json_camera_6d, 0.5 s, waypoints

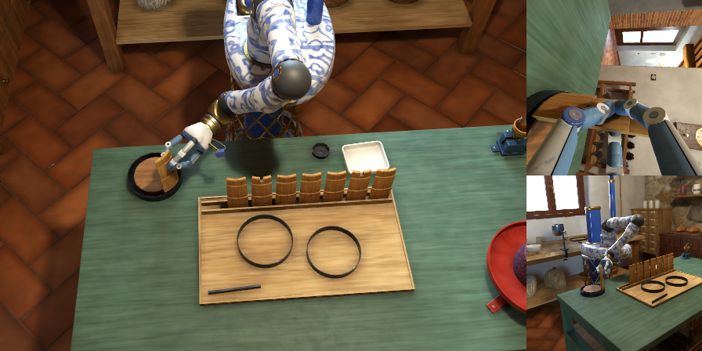R -260 -29 1573, -66 72 -22, -50 -63 -59, 4, tips 0 -5 146, 6 4 146, -16 10 146. Base. Camera 1442, 0 -54 -84
{"arm": {"position": [-0.260, -0.029, 1.573], "rotation": [0.568, 0.280, -0.774, -0.497, -0.633, -0.594], "gripper": 0.004, "thumb": [0.000, -0.005, 0.146], "index": [0.006, 0.004, 0.146], "middle": [-0.016, 0.010, 0.146]}, "base": [0.000, 0.000, 0.000]}

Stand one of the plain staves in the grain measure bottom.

{"arm": {"position": [-0.260, -0.022, 1.583], "rotation": [0.563, 0.284, -0.776, -0.505, -0.625, -0.595], "gripper": 0.010, "thumb": [0.000, 0.012, 0.135], "index": [-0.016, -0.009, 0.129], "middle": [0.007, -0.004, 0.131]}, "base": [0.000, 0.001, 0.000]}
